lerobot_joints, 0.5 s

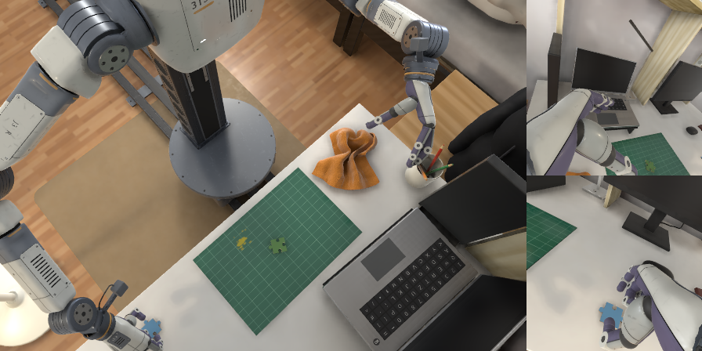R joints -1 73 -30 74 121 -27 -36, 444 -541 45, -2 26 -97, 100 1 -2, 29, tips 16 16 107, 16 77 108, 6 44 74, -9 41 66, -21 39 59. L joints 16 34 -10 118 66 -60 47, 525 125 317, 0 -84 -54, -100 1 -3, 96, tips 15 12 123, 21 -106 124, 4 -106 125, -13 -107 122, -28 -104 102. Torso joints 729. Base. Camera 581 -301 1092, -23 21 -95, 66 75 1
{"right_j1.pos": -0.7, "right_j2.pos": 73.3, "right_j3.pos": -30.4, "right_j4.pos": 74.0, "right_j5.pos": 120.8, "right_j6.pos": -27.3, "right_j7.pos": -35.5, "right_grip.pos": 31, "right_thumb_x.pos": 16.4, "right_thumb_y.pos": 16.2, "right_thumb_z.pos": 107.2, "right_index_x.pos": 15.9, "right_index_y.pos": 77.4, "right_index_z.pos": 107.7, "right_middle_x.pos": 6.3, "right_middle_y.pos": 43.9, "right_middle_z.pos": 74.0, "right_ring_x.pos": -9.5, "right_ring_y.pos": 40.5, "right_ring_z.pos": 66.0, "right_little_x.pos": -21.2, "right_little_y.pos": 39.0, "right_little_z.pos": 59.3, "left_j1.pos": 15.6, "left_j2.pos": 34.5, "left_j3.pos": -10.0, "left_j4.pos": 117.9, "left_j5.pos": 65.6, "left_j6.pos": -59.5, "left_j7.pos": 46.7, "left_grip.pos": 100, "left_thumb_x.pos": 15.0, "left_thumb_y.pos": 12.0, "left_thumb_z.pos": 123.1, "left_index_x.pos": 21.1, "left_index_y.pos": -105.6, "left_index_z.pos": 124.2, "left_middle_x.pos": 3.9, "left_middle_y.pos": -106.2, "left_middle_z.pos": 125.3, "left_ring_x.pos": -12.6, "left_ring_y.pos": -106.9, "left_ring_z.pos": 121.5, "left_little_x.pos": -28.1, "left_little_y.pos": -104.4, "left_little_z.pos": 102.2, "t1.pos": 728.5, "forward.pos": 0.0, "left.pos": 0.0, "turn_left.pos": 0.0}

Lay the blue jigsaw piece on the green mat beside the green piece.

{"right_j1.pos": 0.6, "right_j2.pos": 68.6, "right_j3.pos": -28.2, "right_j4.pos": 66.5, "right_j5.pos": 121.7, "right_j6.pos": -31.7, "right_j7.pos": -42.7, "right_grip.pos": 31, "right_thumb_x.pos": 16.4, "right_thumb_y.pos": 16.1, "right_thumb_z.pos": 107.3, "right_index_x.pos": 15.9, "right_index_y.pos": 77.5, "right_index_z.pos": 107.8, "right_middle_x.pos": 6.3, "right_middle_y.pos": 43.9, "right_middle_z.pos": 73.7, "right_ring_x.pos": -9.5, "right_ring_y.pos": 40.6, "right_ring_z.pos": 66.1, "right_little_x.pos": -21.2, "right_little_y.pos": 38.8, "right_little_z.pos": 58.9, "left_j1.pos": 15.7, "left_j2.pos": 34.5, "left_j3.pos": -10.0, "left_j4.pos": 117.9, "left_j5.pos": 65.5, "left_j6.pos": -59.5, "left_j7.pos": 46.7, "left_grip.pos": 100, "left_thumb_x.pos": 15.0, "left_thumb_y.pos": 12.0, "left_thumb_z.pos": 123.1, "left_index_x.pos": 21.1, "left_index_y.pos": -105.6, "left_index_z.pos": 124.2, "left_middle_x.pos": 3.9, "left_middle_y.pos": -106.2, "left_middle_z.pos": 125.3, "left_ring_x.pos": -12.6, "left_ring_y.pos": -106.9, "left_ring_z.pos": 121.5, "left_little_x.pos": -28.1, "left_little_y.pos": -104.4, "left_little_z.pos": 102.2, "t1.pos": 728.5, "forward.pos": -0.1, "left.pos": 0.0, "turn_left.pos": 0.0}
